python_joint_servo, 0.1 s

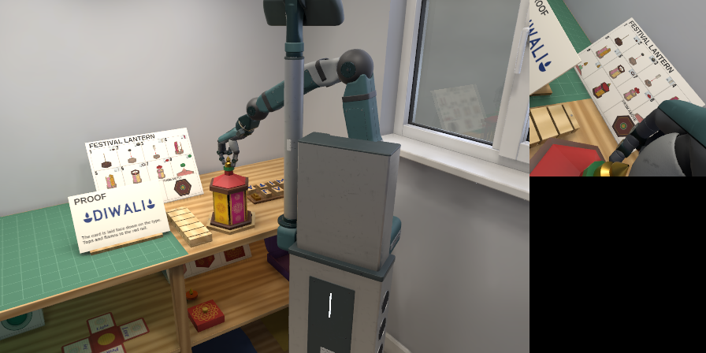R joints -88 2 118 20 0, 65 498 238, 0 4 -100, 4 100 4, 15, tips 15 27 125, 16 68 125, 7 45 69. Torso joints 568. Base. Camera -1044 -347 729, 79 49 -37, 53 -85 -1
arm.servo_j([-1.531, 0.042, 2.061, 0.351, 0.000])
arm.gripper.move(0.015)
arm.move_thumb(0.015, 0.027, 0.125)
arm.move_index(0.016, 0.068, 0.125)
arm.move_middle(0.007, 0.045, 0.069)
torso.move(0.568)
base.move(0.000, 0.000, 0.000)

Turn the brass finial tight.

arm.servo_j([-1.530, 0.042, 2.062, 0.350, -0.001])
arm.gripper.move(0.014)
arm.move_thumb(0.004, 0.028, 0.125)
arm.move_index(0.025, 0.067, 0.125)
